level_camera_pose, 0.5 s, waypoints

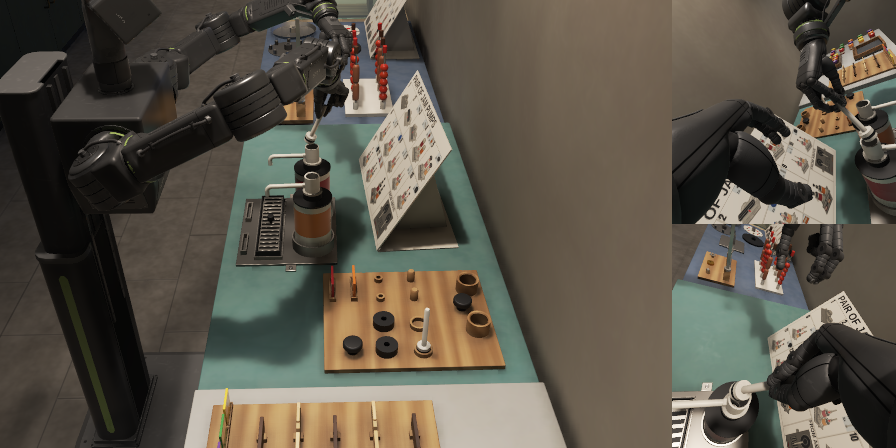R -39 669 1359, -23 97 8, 49 4 87, 0, tips 11 32 104, 19 38 104, 5 48 105, -9 36 47, -18 35 43. L -13 622 1514, 0 92 -39, -51 34 79, 54, tips 13 -6 105, 20 -73 105, 6 -73 105, -8 -34 55, -18 -33 50. Base. Camera 957, 0 58 81, 100 1 0
R490667590477597508549504587000t500500500i500500500m500500500r500500500l500500500 L497656629500592461449534579054t500500500i500500500m500500500r500500500l500500500 B500500500

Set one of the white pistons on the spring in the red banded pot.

R490670590483598505549504587000t499507498i501503501m499492497
